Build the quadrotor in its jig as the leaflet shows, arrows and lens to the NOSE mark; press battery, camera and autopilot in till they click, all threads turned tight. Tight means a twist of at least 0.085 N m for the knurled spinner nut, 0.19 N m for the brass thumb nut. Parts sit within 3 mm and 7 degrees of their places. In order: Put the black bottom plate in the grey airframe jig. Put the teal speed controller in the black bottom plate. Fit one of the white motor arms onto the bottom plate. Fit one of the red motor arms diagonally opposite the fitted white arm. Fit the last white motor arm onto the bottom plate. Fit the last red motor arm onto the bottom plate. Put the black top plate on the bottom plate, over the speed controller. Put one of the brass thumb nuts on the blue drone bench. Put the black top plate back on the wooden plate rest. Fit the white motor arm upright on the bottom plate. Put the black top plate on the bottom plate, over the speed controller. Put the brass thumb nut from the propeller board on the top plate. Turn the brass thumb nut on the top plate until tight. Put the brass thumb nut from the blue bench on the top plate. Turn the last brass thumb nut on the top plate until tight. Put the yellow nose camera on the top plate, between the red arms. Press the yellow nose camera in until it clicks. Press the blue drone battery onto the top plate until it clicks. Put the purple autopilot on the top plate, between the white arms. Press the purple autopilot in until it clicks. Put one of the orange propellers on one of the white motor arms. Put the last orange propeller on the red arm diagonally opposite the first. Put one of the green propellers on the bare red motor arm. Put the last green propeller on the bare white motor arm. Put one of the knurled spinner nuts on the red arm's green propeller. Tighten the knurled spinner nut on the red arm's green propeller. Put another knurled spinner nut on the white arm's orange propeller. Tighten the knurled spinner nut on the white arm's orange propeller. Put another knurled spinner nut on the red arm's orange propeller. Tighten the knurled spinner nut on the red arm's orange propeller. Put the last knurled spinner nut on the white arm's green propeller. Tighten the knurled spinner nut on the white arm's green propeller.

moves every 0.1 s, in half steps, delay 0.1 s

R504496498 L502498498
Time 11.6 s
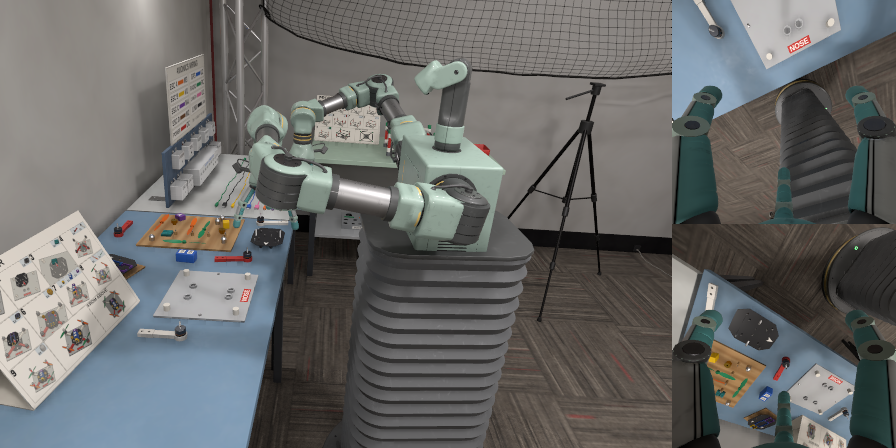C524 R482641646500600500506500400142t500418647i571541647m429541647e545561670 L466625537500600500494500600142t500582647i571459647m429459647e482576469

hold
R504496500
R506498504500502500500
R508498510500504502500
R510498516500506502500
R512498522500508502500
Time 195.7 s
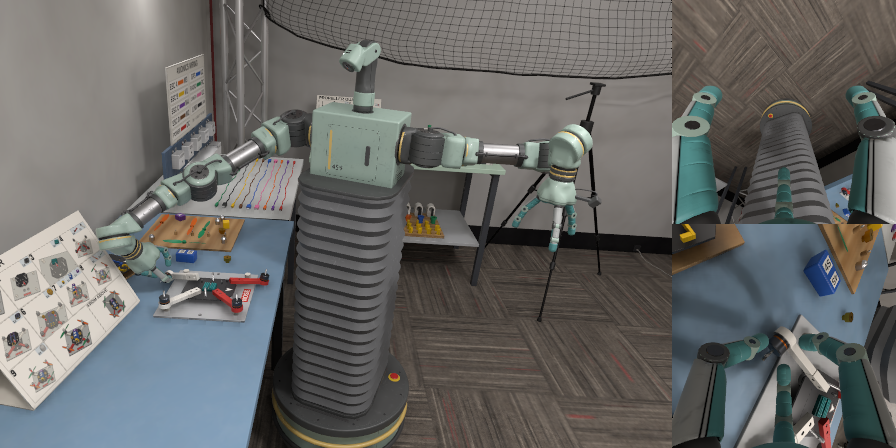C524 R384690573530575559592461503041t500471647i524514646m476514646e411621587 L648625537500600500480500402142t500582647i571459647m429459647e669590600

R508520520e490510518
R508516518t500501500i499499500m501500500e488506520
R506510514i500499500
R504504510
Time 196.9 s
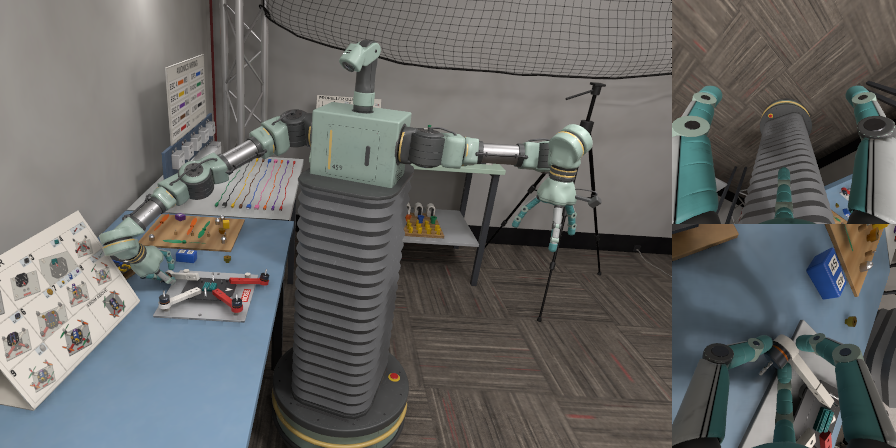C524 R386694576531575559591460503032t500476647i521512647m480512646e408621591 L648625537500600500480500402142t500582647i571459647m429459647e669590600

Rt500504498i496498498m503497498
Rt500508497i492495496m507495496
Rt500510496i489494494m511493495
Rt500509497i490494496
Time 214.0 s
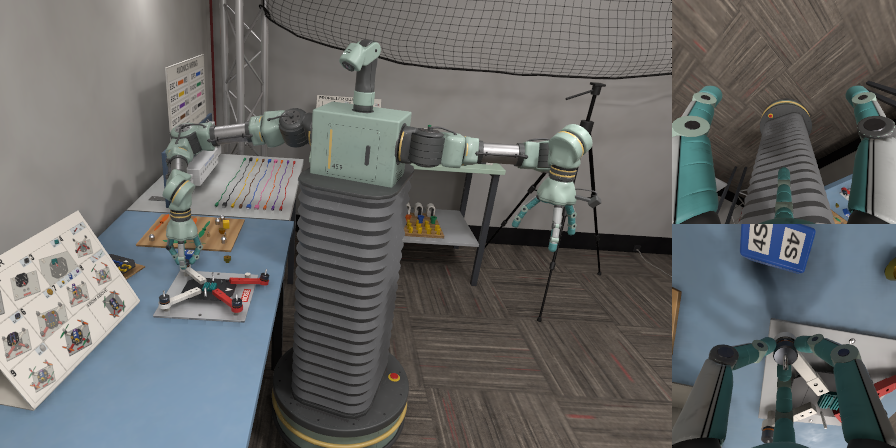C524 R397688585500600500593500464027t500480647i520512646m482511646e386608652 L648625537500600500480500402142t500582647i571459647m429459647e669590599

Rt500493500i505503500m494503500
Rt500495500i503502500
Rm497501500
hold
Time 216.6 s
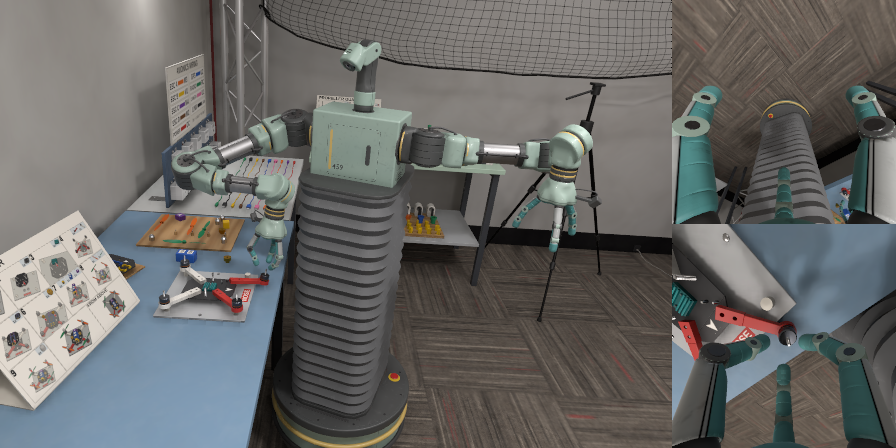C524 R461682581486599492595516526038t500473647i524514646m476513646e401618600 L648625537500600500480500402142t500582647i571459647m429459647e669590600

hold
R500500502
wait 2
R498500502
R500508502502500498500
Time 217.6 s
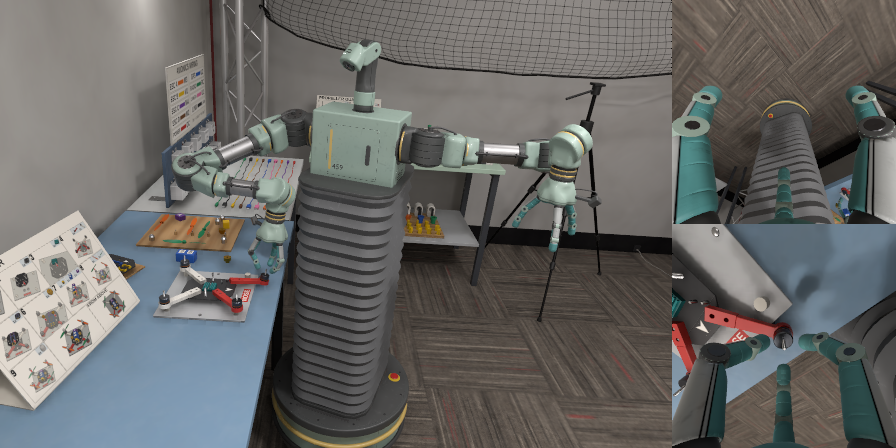C524 R461686581487599493595515526038t500473647i524514646m476513646e401619601 L648625537500600500480500402142t500582647i571459647m429459647e669590600

R492534498500500500500
R492528500e500500500
R494520500
hold
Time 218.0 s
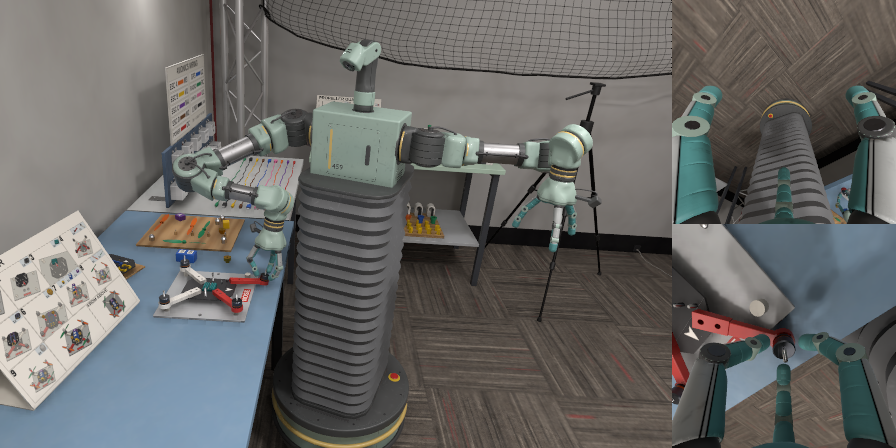C524 R460691580487599493595515526038t500473647i524514646m476513646e401620601 L648625537500600500480500402142t500582647i571459647m429459647e669590600

hold
hold
Rt500504500i497498500m503499500
Rt500505500i496498500m504498500
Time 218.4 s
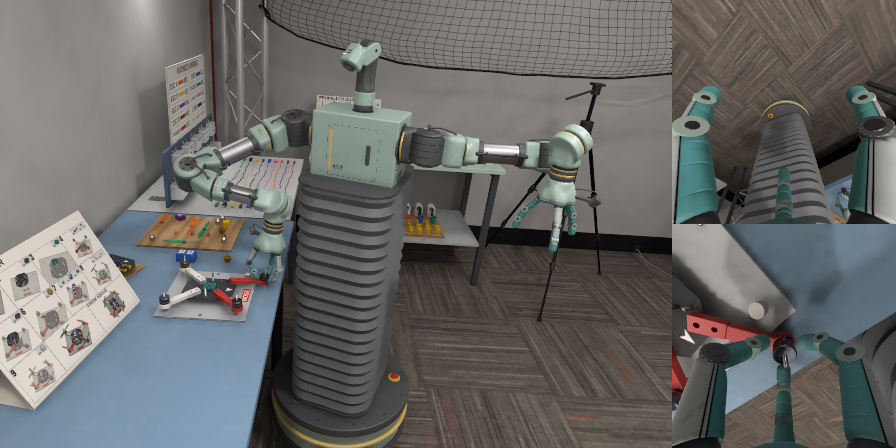C524 R460693580487599493595515526037t500474647i523514646m477513646e401620601 L648625537500600500480500402142t500582647i571459647m429459647e669590600

Rt500505500i496498500
Rt500505500i496498500m504498500
Rt500505500i496498500m504498500
Rt500505500i496498500m504498500
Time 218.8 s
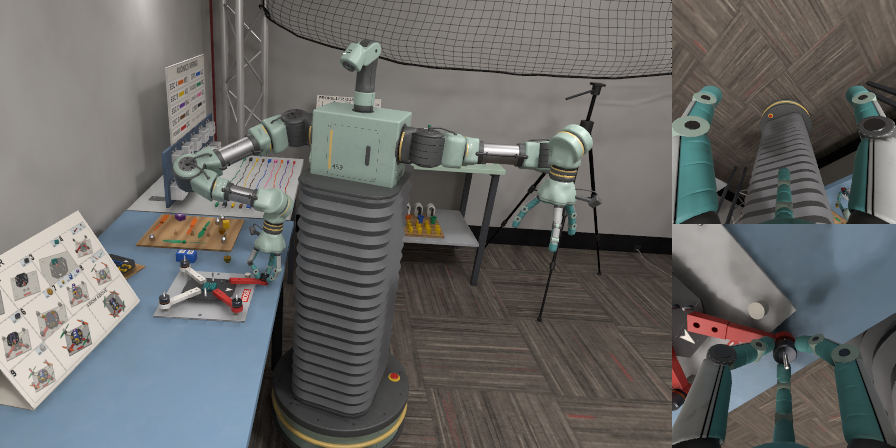C524 R460693580487599493595515526026t500480647i519511647m481511646e401620601 L648625537500600500480500402142t500582647i571459647m429459647e669590600

Rt500500499i500499500m504498500
Rt500505498i493495497m507496497
Rt500512494i485491492m514492492
hold
hold
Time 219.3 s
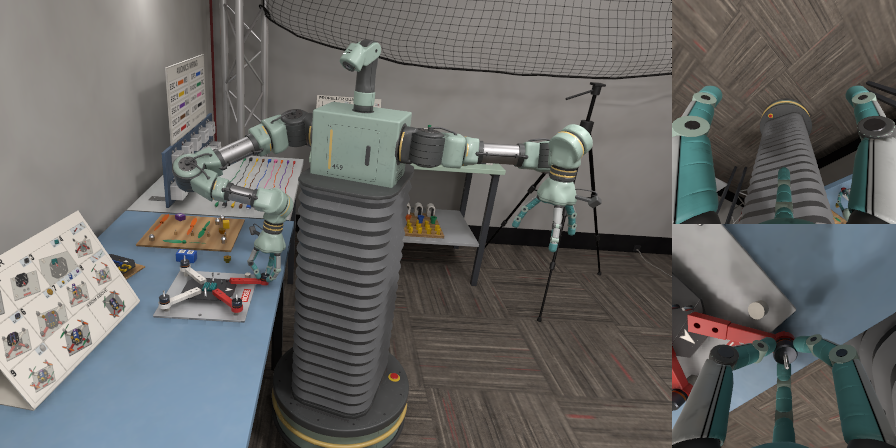C524 R460693580487599493595515526023t500482646i518510646m483510646e401620601 L648625537500600500480500402142t500582647i571459647m429459647e669590600

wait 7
R498498504
hold
hold
hold
R500486502
R498474502
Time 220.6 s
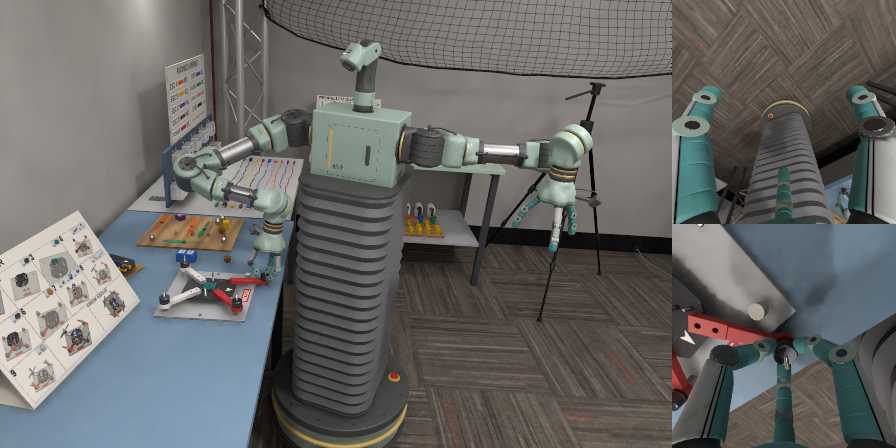C524 R460693580487599493595515526022t500482646i518510646m483510646e401620601 L648625537500600500480500402142t500582647i571459647m429459647e669590600

R494462502502496498500
R488456506504492496500
R470452510510480488500
R452448513516470482500
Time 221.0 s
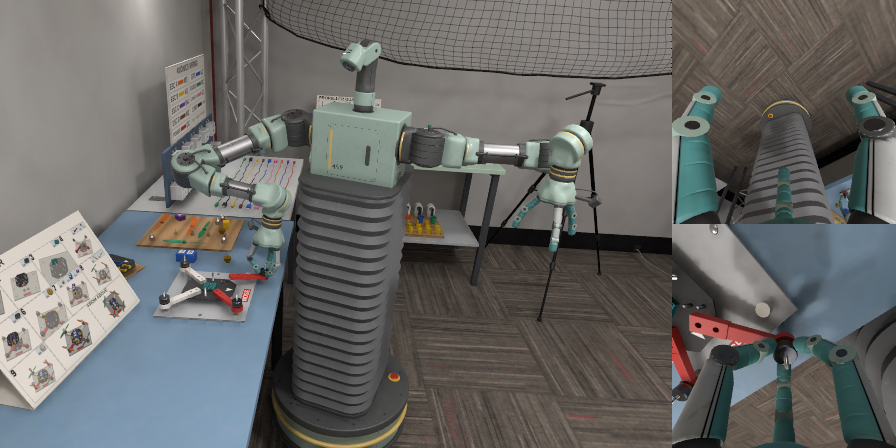C524 R458687581489599494595512530022t500482646i518510646m483510646e398615602 L648625537500600500480500402142t500582647i571459647m429459647e669590600

R438452515518462474500
R434462515518460472500
R446482513514468476500
R462500510510476484500i485492492m513492493
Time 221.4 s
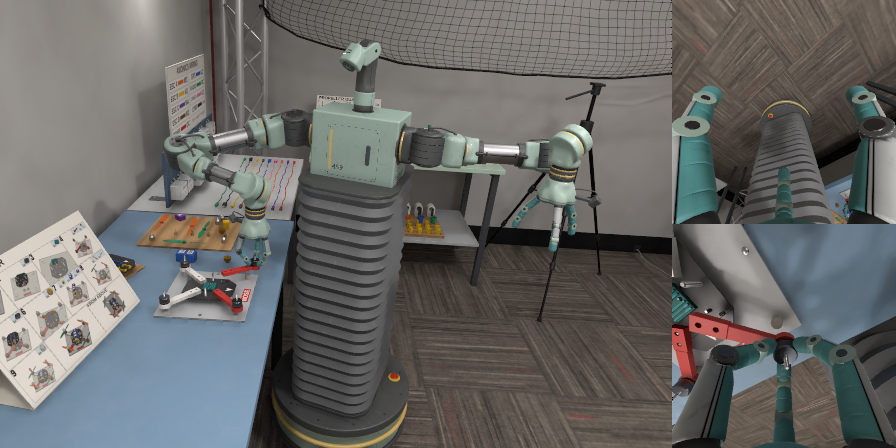C524 R449681583502600504587496549022t500482646i518510646m483510646e390606617 L648625537500600500480500402142t500582647i571459647m429459647e669590600

R480510506t500513494i483491491m515491492
R490510502
R496506502
hold
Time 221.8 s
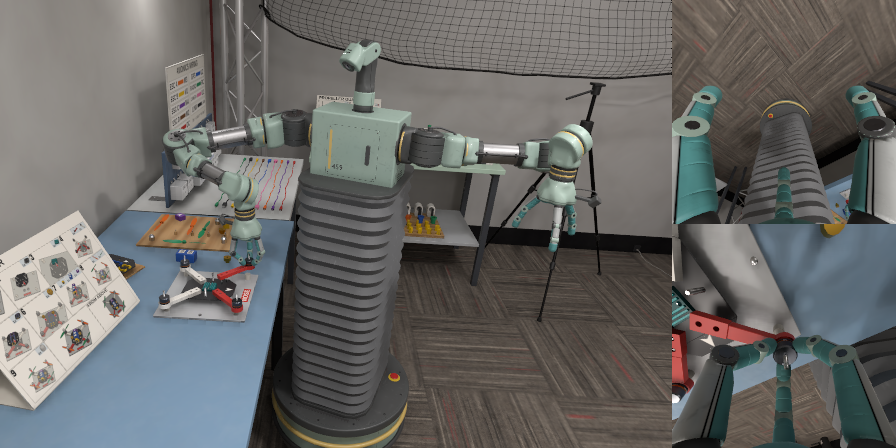C524 R447682583505600506584492554022t500482646i517510646m483509646e389606620 L648625537500600500480500402142t500582647i571459647m429459647e669590599

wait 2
R500500502
R500502502500498500500
R502506502500496500500
R500510502
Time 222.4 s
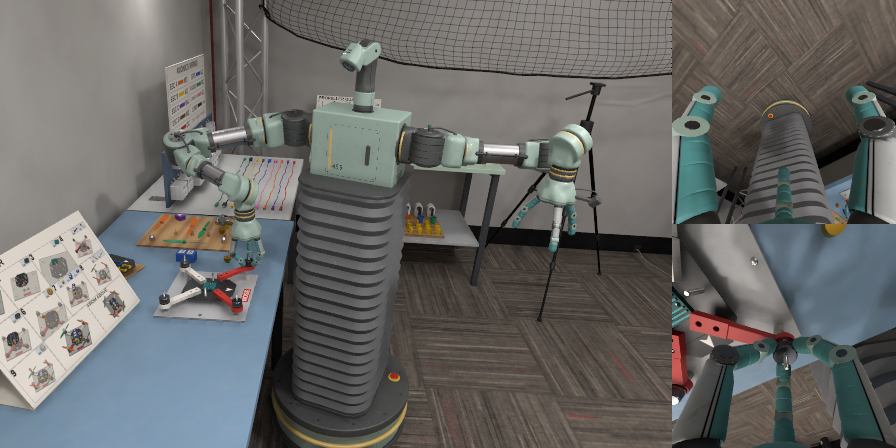C524 R447683583505600506584492554022t500482646i517510646m483509646e389606620 L648625537500600500480500402142t500582647i571459647m429459647e669590600

R500512502
R500512502
R500512502
R500510502
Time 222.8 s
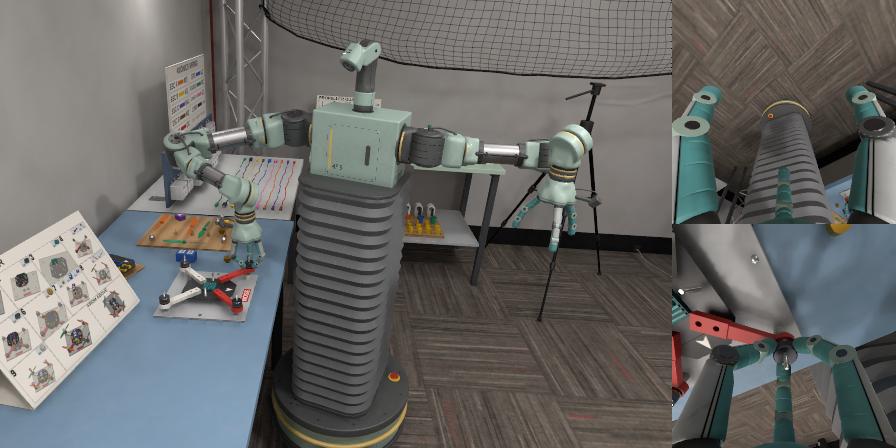C524 R447685583505600506583492555022t500482646i517510646m483509646e389608620 L648625537500600500480500402142t500582647i571459647m429459647e669590600

R498512502
R498512502e500498496
R498512502e500502498
R500508502e500502498
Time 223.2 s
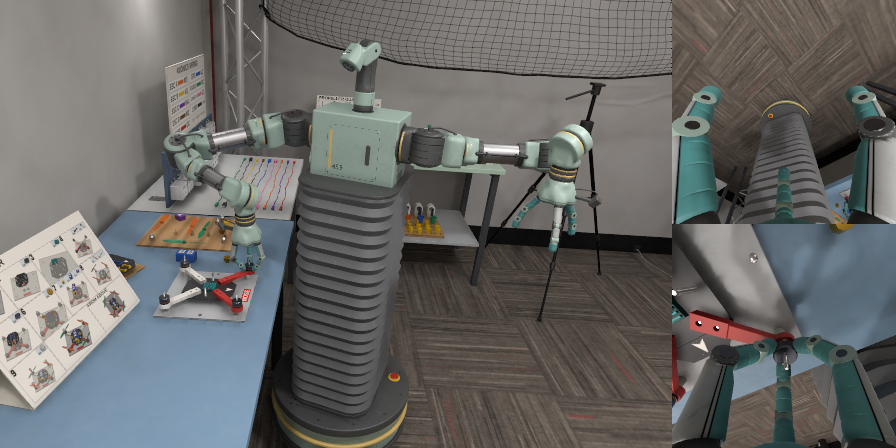C524 R447687583505600507583492555022t500482646i517510646m483509646e390608620 L648625537500600500480500402142t500582647i571459647m429459647e669590600

Re500504500
R500498502t500514494i482489490m518490490
Rt500514493i481488489m519490489
hold
hold
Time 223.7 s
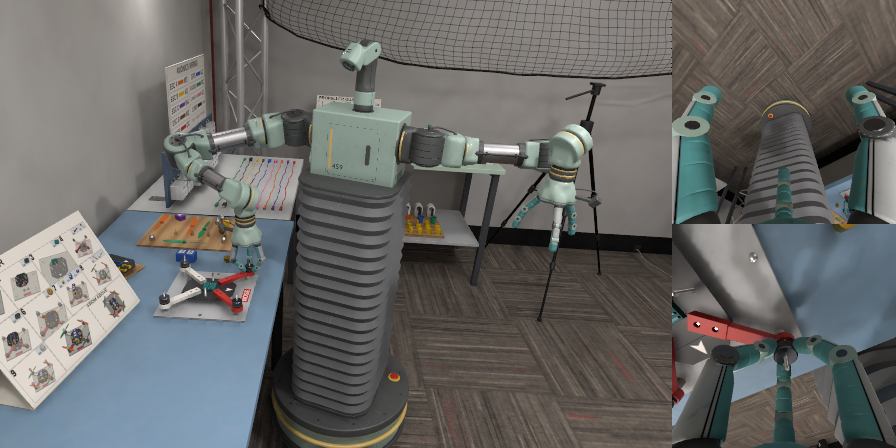C524 R447687583505600506583492555022t500483646i517510646m483509646e390608619 L648625537500600500480500402142t500582647i571459647m429459647e669590600

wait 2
R498498506500498498500
R498498506500496498500
hold
Rt500511495i485491492m514492492
Rt500504499i495497498m505497498
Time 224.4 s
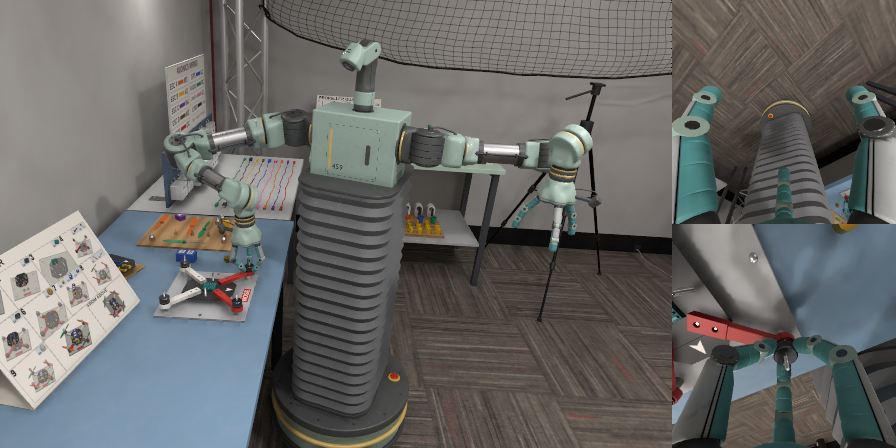C524 R447687584506600507582492556022t500483646i517510646m483509646e389608620 L648625537500600500480500402142t500582647i571459647m429459647e669590600

Rt500499500i501500500m499500500
Rt500498500i502501500m499501500
Rt500497500i503501500m498502500
Rt500496500i503502500m497502500
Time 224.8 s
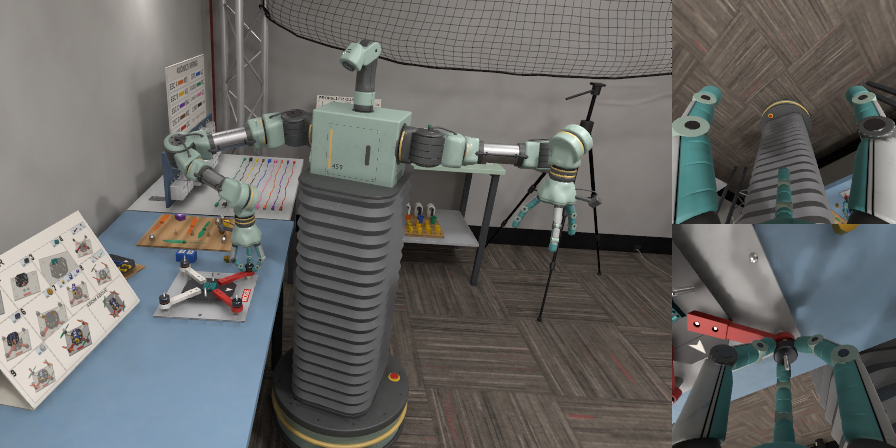C524 R447687584506600507582492556026t500481646i519512646m481510646e389608620 L648625537500600500480500402142t500582647i571459647m429459647e669590600

Rt500493500i504502500m495503500
Rt500492500m497502500
Rt500492500m498501500
Rt500494501
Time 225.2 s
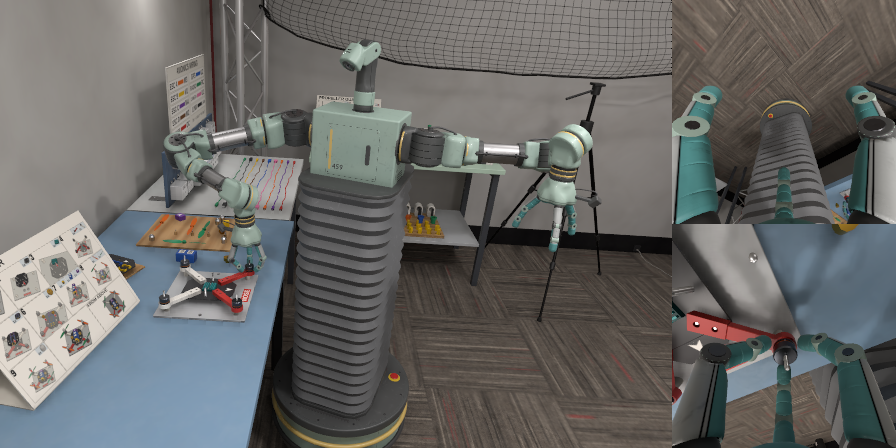C524 R447687584506600507582492556037t500473646i523514646m477513646e389608620 L648625537500600500480500402142t500582647i571459647m429459647e669590600

hold
R498500502
R498498502
R498492502t500498501
R498484502
R498474502t500500501
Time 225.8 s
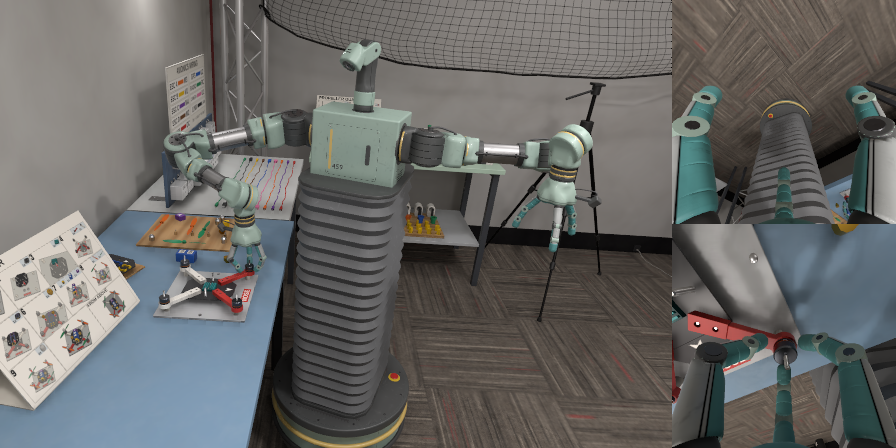C524 R447687584506600507582492556040t500470647i523514646m477513646e389608620 L648625537500600500480500402142t500582647i571459647m429459647e669590599

R498466502t500497500i505503500m494503500
R492460502t500489500i513507500m487507500
R484456504t500481499i519511500m481511500
R468458504498498500500t500476500i523513500m478513500
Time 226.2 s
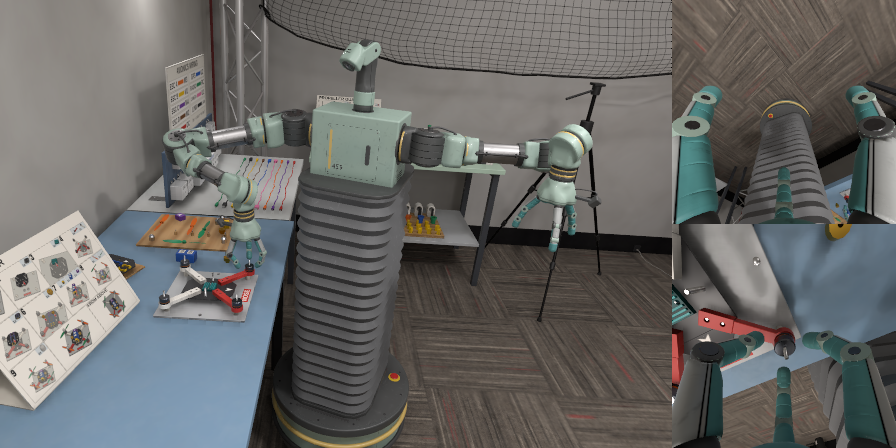C524 R446681584506600507582492556064t500459647i534520647m466519647e388605621 L648625537500600500480500402142t500582647i571459647m429459647e669590600

R450460505t500474500i524513500m476514500
R428466505498498502500t500476500i524514500m476514500
R412470505t500477500i522513500m478513500
R402476505498498502500t500486500m485509499
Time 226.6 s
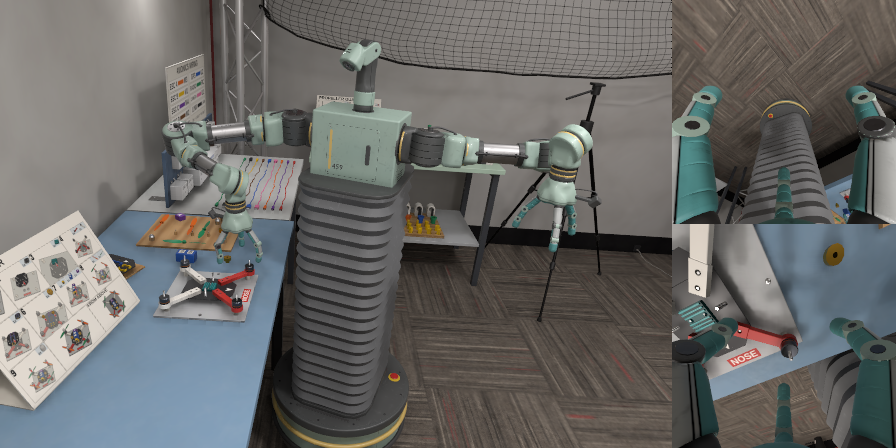C524 R438676584505600506582493557122t500431647i560535647m440534647e387601627 L648625537500600500480500402142t500582647i571459647m429459647e669590600

R398482505t500493500i507504499
R396486507t500495499
R396490507498498502500t500497499
R394492507498498502500
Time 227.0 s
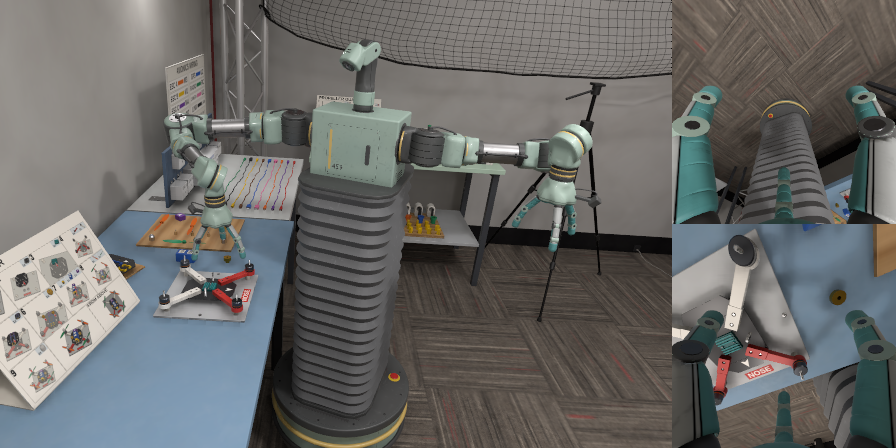C524 R421673585505600505581493558142t500418646i571541647m429541647e385597641 L648625537500600500480500402142t500582647i571459647m429459647e669590600

R394494505498496502500
R394496505
R396498505498498502500
R396500507498498502500
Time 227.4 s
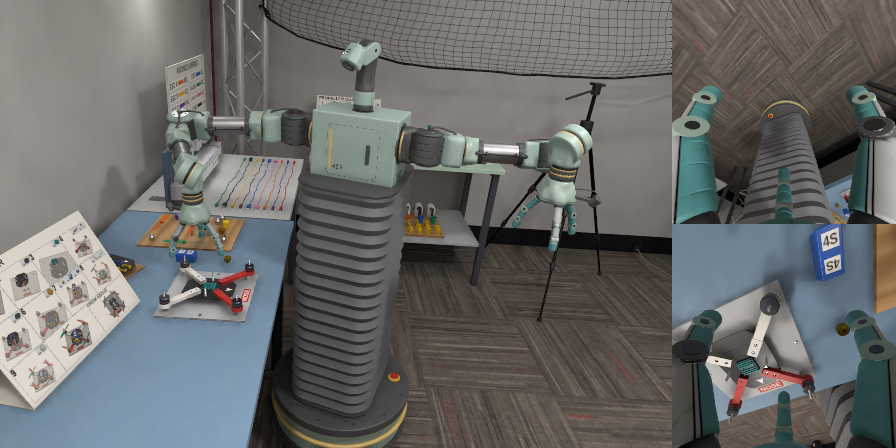C524 R404673585504600504580494559142t500418646i571541646m429541646e384595648 L648625537500600500480500402142t500582647i571459647m429459647e669590599

R396502507496498502500
R396502507e500494514
R396504507498498502500e500492508
R396506507498498502500
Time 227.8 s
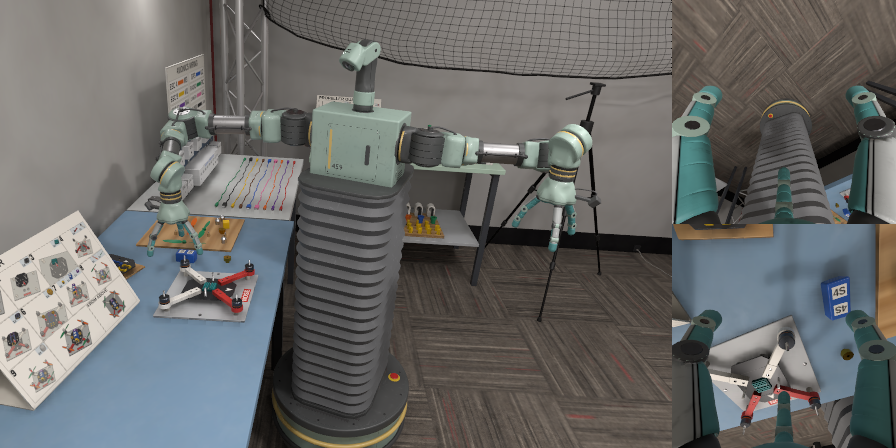C524 R388674586504600503580495560142t500418646i571541646m429541646e385595651 L648625537500600500480500402142t500582647i571459647m429459647e669590599

R394506507498498504500
R396508505
R396510505498498502500
R398510505498496502500
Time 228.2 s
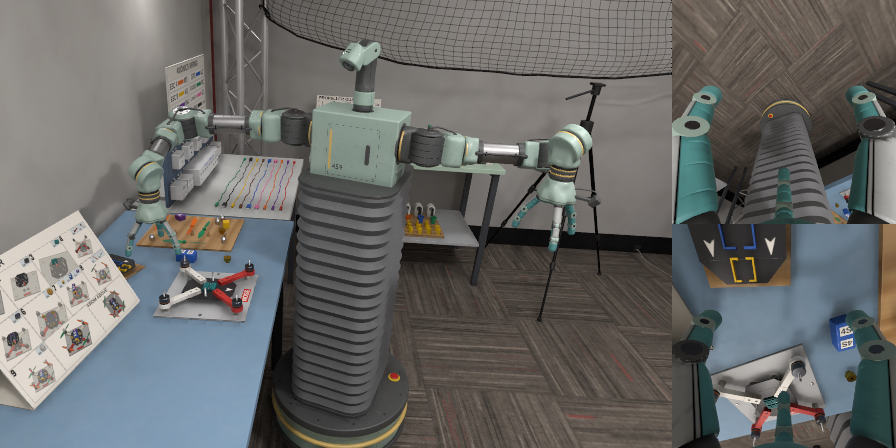C524 R374675586503600502579497561142t500418646i571541646m429541646e385594651 L648625537500600500480500402142t500582647i571459647m429459647e669590599

R398512505
R396514505
R398516505496498504500
R402520505
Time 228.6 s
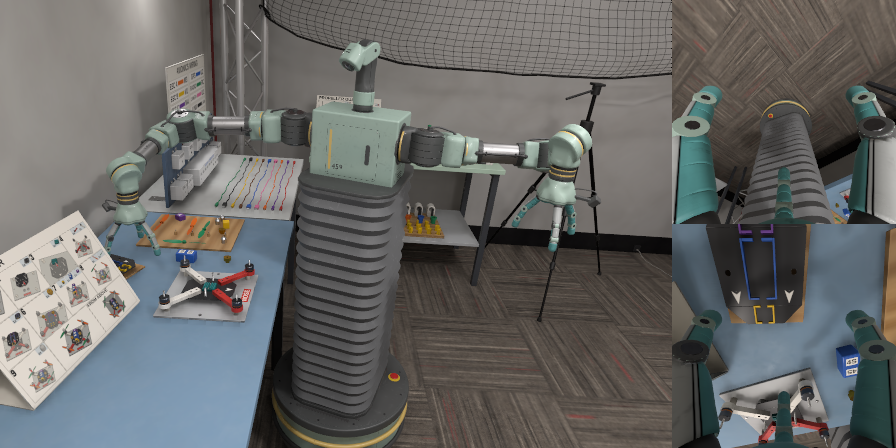C524 R356678586502600501578497562142t500418646i571541646m429541646e384596645 L648625537500600500480500402142t500582647i571459647m429459647e669590599

R406522507
R418524505498498502500
R434526505
R456528503
